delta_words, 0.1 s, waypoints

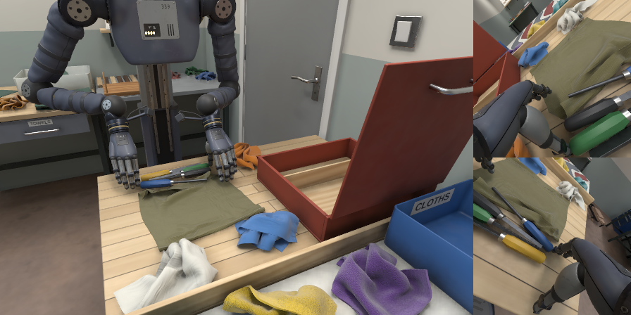R -327 480 799, -1 100 3, 41 3 -91, 96, tips 15 -12 123, 21 102 126, 4 106 125, -13 107 122, -28 104 102. L -62 480 829, 2 100 -4, -41 5 91, 96, tips 15 13 122, 21 -106 124, 4 -106 125, -13 -107 121, -28 -103 103. Base. Camera 1304, 0 46 89, 100 -1 0

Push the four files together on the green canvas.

R right 6 up 18 near 2t500499500i501504499m500499500r500499500l500498502 L left 6 up 18 tipaway 0t500500500i500500500m500500500r500500501l499499499 B500500501
